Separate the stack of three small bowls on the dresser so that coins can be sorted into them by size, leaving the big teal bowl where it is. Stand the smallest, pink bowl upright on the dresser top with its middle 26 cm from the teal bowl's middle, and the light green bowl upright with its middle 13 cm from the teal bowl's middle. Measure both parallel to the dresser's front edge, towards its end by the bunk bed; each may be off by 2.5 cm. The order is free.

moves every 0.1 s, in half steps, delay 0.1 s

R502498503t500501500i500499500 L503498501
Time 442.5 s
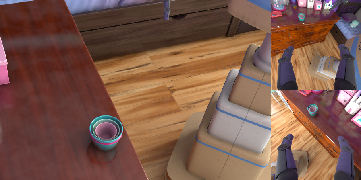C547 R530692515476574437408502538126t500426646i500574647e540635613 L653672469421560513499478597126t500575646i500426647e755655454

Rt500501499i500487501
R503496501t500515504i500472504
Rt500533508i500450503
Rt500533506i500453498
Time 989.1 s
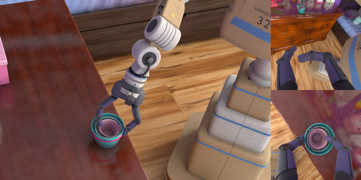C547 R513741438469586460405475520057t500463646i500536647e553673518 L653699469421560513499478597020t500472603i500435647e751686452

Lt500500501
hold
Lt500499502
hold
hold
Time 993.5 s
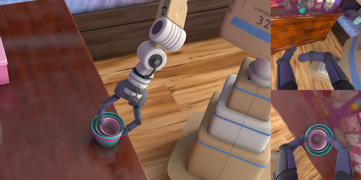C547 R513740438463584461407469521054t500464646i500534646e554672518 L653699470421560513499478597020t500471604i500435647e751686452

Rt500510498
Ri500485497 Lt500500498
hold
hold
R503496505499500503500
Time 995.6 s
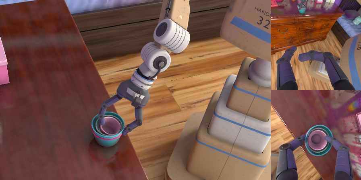C547 R513740438459583462409465520053t500465646i500535647e555672517 L653699470421560513499478597020t500471604i500435647e751686452

Lt500500497
Rt500509499
hold
Lt500500501
hold
Lt500500502
Lt500500502
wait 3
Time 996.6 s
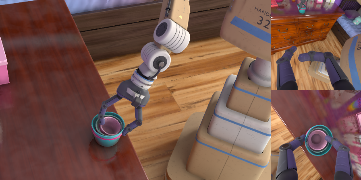C547 R513740438459583462409465520053t500465646i500534647e555672517 L653699470421560513499478597020t500471605i500435647e751686452

Ri500485496 Lt500500498
hold
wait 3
R502496503501500502500 Lt500500501
R502496503500500504500 Lt500500502
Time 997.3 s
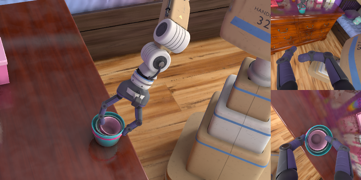C547 R513740438459583463409464520053t500465646i500534647e555672517 L653699470421560513499478597020t500471604i500435647e751686452

Rt500510498i500486497
R503494505499500503500
R503494505502500503500
Lt500500499
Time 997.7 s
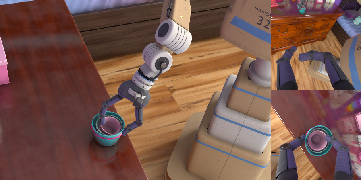C547 R513740438457582463410462520052t500465646i500534647e556671517 L653699470421560513499478597020t500471605i500435647e751686452

Lt500500498
hold
hold
Lt500500501
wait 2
Lt500500501
hold
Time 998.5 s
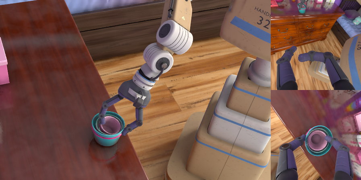C547 R513740438457582463410461520052t500465646i500534647e556672516 L653699470421560513499478597020t500471605i500435647e751686452

Lt500500499
hold
hold
hold
Lt500500501
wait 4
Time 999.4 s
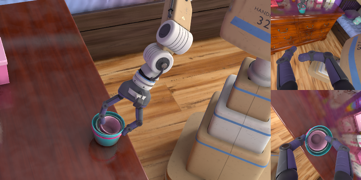C547 R513740438457582463410461520052t500465646i500534647e556672516 L653699470421560513499478597020t500471605i500435647e751686452

Lt500500499
Lt500501498
hold
hold
Lt500500501
hold
Lt500499502
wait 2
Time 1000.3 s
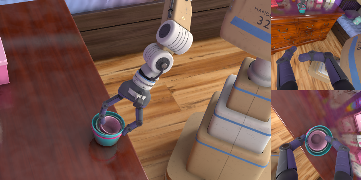C547 R513740438457582463410461520052t500465646i500534647e556672516 L653699470421560513499478597020t500471605i500435647e751686452

Lt500500498
R502496503499500503500i500485497 Lt500501497
Lt500501498
R503496505499500503500
hold
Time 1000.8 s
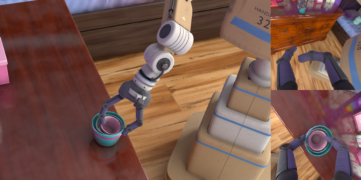C547 R514740437456582463410460520052t500465646i500534647e556671517 L653699469421560513499478597020t500472603i500435647e751686452

R500494504502500503500 Lt500500501
R502494503
R505496504499500503500 Lt500499502
R503496505499500503500
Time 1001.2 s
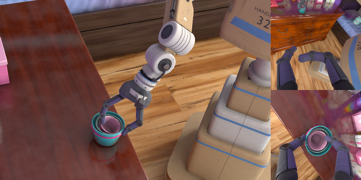C547 R514739437454581464411459519052t500466646i500534647e556671516 L653699469421560513499478597020t500472603i500435647e751686452

Ri500486497
hold
Lt500501498
hold
hold
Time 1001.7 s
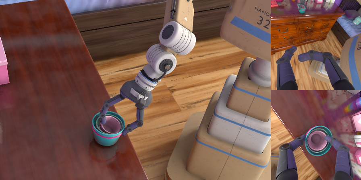C547 R514739438454581464411458519052t500466646i500534647e556671516 L653699469421560513499478597020t500472603i500435647e751686452

hold
hold
Lt500500501
hold
Lt500499502
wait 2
Lt500500498
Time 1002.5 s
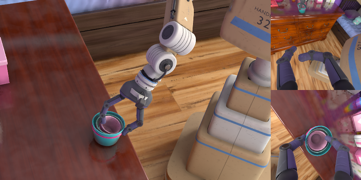C547 R514739438454581464411458519052t500466646i500534647e556671516 L653699469421560513499478597020t500471603i500435647e751686452

hold
Lt500501498
hold
Lt500500501
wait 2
Lt500500502
hold
Lt500500501
Lt500500498
hold
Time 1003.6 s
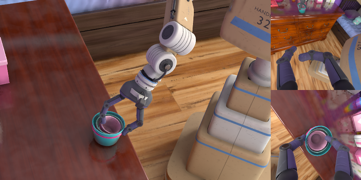C547 R514739438454581464411458519052t500466646i500534647e556671516 L653699469421560513499478597020t500471603i500435647e751686452

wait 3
R502496503499500503500 Lt500500501
R502496503500500504500 Lt500500502
hold
R503496505502500503500
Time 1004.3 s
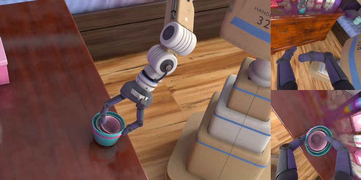C547 R514739437452580464412456519052t500466646i500534647e557671516 L653699470421560513499478597020t500471605i500435647e751686452

hold
Lt500500498
hold
R500496504
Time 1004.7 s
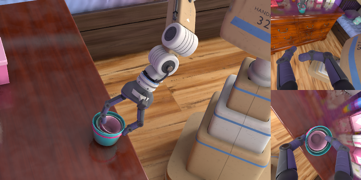C547 R514739438451580464413455519052t500466646i500534647e557671515 L653699470421560513499478597020t500471603i500435647e751686452

hold
Lt500500501
hold
Lt500500502
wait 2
Lt500500498
hold
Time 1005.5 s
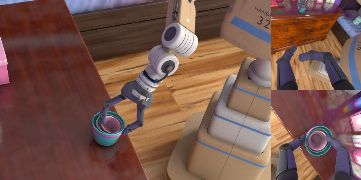C547 R514739437451580464413455519052t500466646i500534647e557671515 L653699469421560513499478597020t500471603i500435647e751686452

hold
hold
Lt500500501
hold
Lt500500502
Lt500500501
hold
Lt500500498
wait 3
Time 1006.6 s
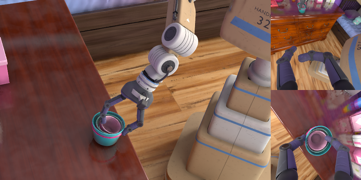C547 R514739437451580464413455519052t500466646i500534647e557671515 L653699469421560513499478597020t500471604i500435647e751686452

Lt500500501
hold
Lt500500502
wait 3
Lt500500498
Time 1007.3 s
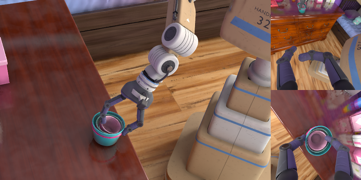C547 R514739437451580464413455519052t500466646i500534647e557671515 L653699469421560513499478597020t500471603i500435647e751686452

Lt500500497
hold
hold
Lt500500501
hold
Lt500500502
Lt500500502
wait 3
Lt500500498
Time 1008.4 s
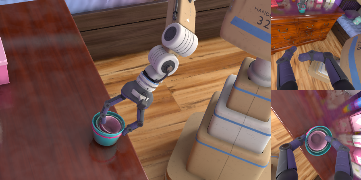C547 R514739437451580464413455519052t500466646i500534647e557671515 L653699469421560513499478597020t500471604i500435647e751686452

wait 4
Lt500500501
Lt500500502
hold
hold
R502496503
R501498502 Lt500500499
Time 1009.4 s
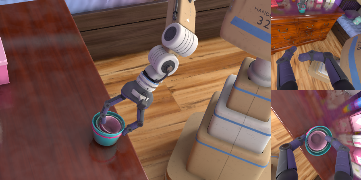C547 R514739437451580464413455519052t500466646i500534647e558671515 L653699470421560513499478597020t500471605i500435647e751686452

Lt500500498
R501498502
R501500502
R501500502 Lt500500501
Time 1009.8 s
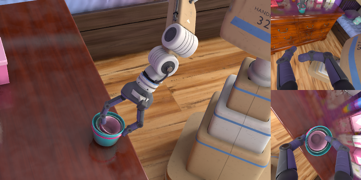C547 R514740437451580464413455519052t500466646i500534647e558672515 L653699470421560513499478597020t500471603i500435647e751686452

hold
R501498502
Lt500500501
hold
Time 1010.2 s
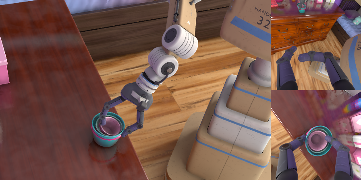C547 R514740436451580465413455519052t500466646i500534647e559673514 L653699470421560513499478597020t500471605i500435647e751686452

Lt500500499
hold
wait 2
R500498504 Lt500500501
hold
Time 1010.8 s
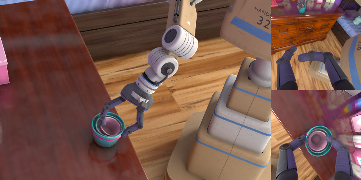C547 R514740436451580464413455519052t500466646i500534647e559673514 L653699470421560513499478597020t500471604i500435647e751686452

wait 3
Lt500500499
Lt500501498
hold
hold
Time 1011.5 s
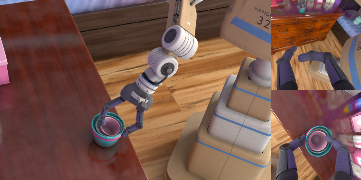C547 R514740436451580464413455519052t500466646i500534647e559673514 L653699469421560513499478597021t500472603i500435647e751686452

Lt500500501
hold
Lt500499502
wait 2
Lt500500498
Lt500501497
Lt500501498
hold
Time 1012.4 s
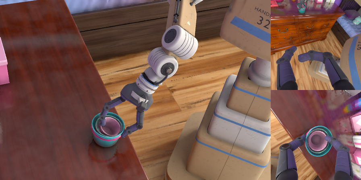C547 R514740436451580464413455519052t500466646i500534647e559673514 L653699469421560513499478597020t500472603i500435647e751686452

hold
Lt500500501
hold
Lt500499502
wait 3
Lt500501498
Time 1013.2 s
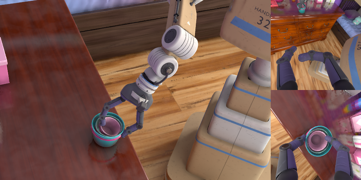C547 R514740436451580464413455519052t500466646i500534647e559673514 L653699469421560513499478597020t500472603i500435647e751686452

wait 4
Lt500500501
hold
Lt500499502
hold
hold
Lt500500498
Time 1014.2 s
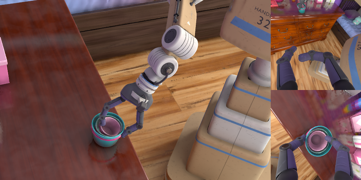C547 R514740436451580464413455519052t500466646i500534647e559673514 L653699469421560513499478597020t500471604i500435647e751686452

hold
Lt500501498
hold
Lt500500501
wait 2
Rt500512497i500481495 Lt500500502
Rt500514497i500478494
Rt500514497i500477494 Lt500500501
Rt500514497 Lt500500498
